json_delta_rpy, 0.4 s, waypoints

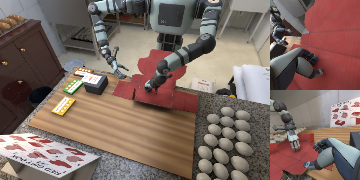R 377 -214 837, -8 88 -46, 99 10 2, 50, tips 13 7 105, 18 70 105, 3 70 105, -11 72 102. L 431 -11 781, -6 22 -97, 47 87 17, 30, tips 13 -18 104, 18 -61 106, 3 -61 105, -10 -62 102. Base. Camera 1075 95 1514, -63 -22 -75, -31 95 -2

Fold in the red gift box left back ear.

{"right": {"position": {"x": -110.2, "y": -0.3, "z": -48.9}, "rotation": {"roll": 12.9, "pitch": -2.4, "yaw": -3.8}, "grip": 0.60, "thumb": {"thumb_x": -0.6, "thumb_y": 1.0, "thumb_z": -1.0}, "index": {"index_x": -0.6, "index_y": 1.0, "index_z": -0.3}, "middle": {"middle_x": 0.0, "middle_y": 1.1, "middle_z": -0.5}, "ring": {"ring_x": 0.0, "ring_y": -1.0, "ring_z": 0.0}}, "left": {"position": {"x": -1.2, "y": 0.4, "z": -8.6}, "rotation": {"roll": 0.9, "pitch": 0.3, "yaw": 0.0}, "grip": 0.48, "thumb": {"thumb_x": -0.2, "thumb_y": 0.2, "thumb_z": 0.0}, "index": {"index_x": 0.0, "index_y": 0.2, "index_z": 0.0}, "middle": {"middle_x": -1.0, "middle_y": -17.0, "middle_z": 3.9}, "ring": {"ring_x": -0.9, "ring_y": -4.9, "ring_z": 1.0}}, "base": {"forward": 0.0, "left": -0.1, "turn_left": 0.0}}
